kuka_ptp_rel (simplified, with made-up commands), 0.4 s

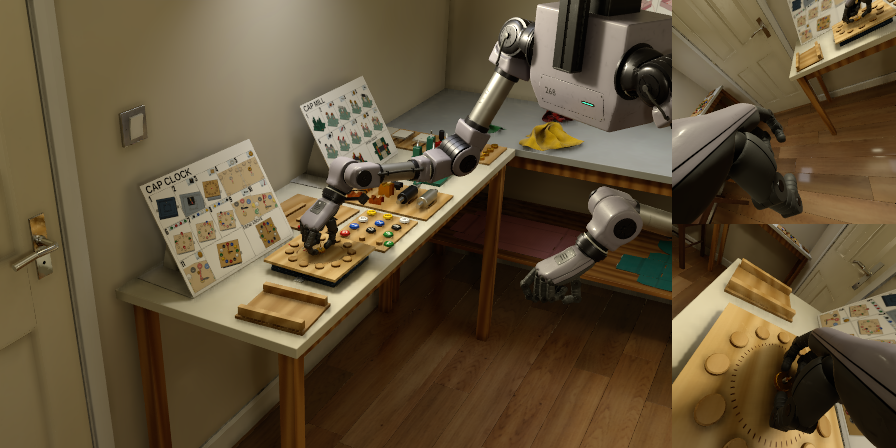R joints 17 12 78 20 -59 -16, 571 -345 36, -1 -1 -100, 98 19 -1, 16, tips 15 25 109, 23 68 109, 5 43 74, -11 40 66, -27 38 59. L joints -9 39 127 45 -73 -7, 420 330 173, 0 0 -100, -87 50 0, 28, tips 16 -17 109, 24 -76 110, 5 -43 74, -11 -40 66, -27 -38 59. Torso joints 619. Base. Camera 1546 1363 1037, -47 -78 -42, -86 51 0

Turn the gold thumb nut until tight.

R: PTP_REL {A1 14.65, A2 4.48, A3 -20.55, A4 24.72, A5 -17.54, A6 -51.89}
R: GRIP(10.7)
R: SET_thumb({thumb_x 1.0, thumb_y 4.9, thumb_z 0.0})
R: SET_index({index_x 0.5, index_y -3.6, index_z 1.0})
L: PTP_REL {A1 -0.09, A2 0.08, A3 0.04, A4 0.02, A5 0.07, A6 0.05}
L: GRIP(27.6)
